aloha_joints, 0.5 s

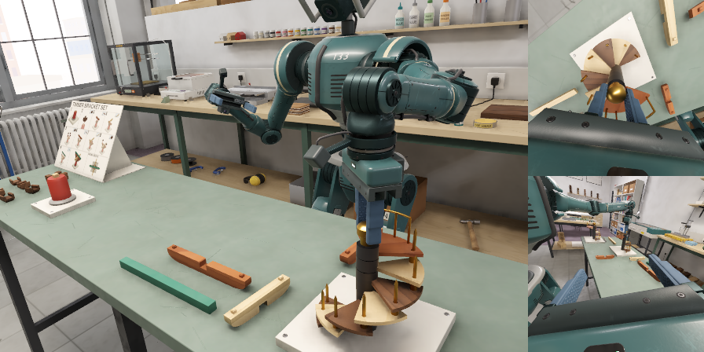R joints -2 33 25 129 -60 83 -67, 324 -194 275, 17 98 -7, 92 -13 36, 110. L joints 85 52 -65 47 -107 103 -36, 542 523 199, 1 -1 -100, -47 -88 1, 31. Torso joints 461. Base. Camera 959 878 498, -52 -78 -35, -81 58 -8
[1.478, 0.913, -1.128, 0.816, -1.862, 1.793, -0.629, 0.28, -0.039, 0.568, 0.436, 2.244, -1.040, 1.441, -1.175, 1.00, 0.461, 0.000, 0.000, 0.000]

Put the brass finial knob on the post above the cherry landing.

[1.496, 0.926, -1.179, 0.834, -1.821, 1.775, -1.694, 0.17, -0.040, 0.568, 0.439, 2.243, -1.038, 1.442, -1.176, 1.00, 0.461, 0.000, 0.000, 0.000]
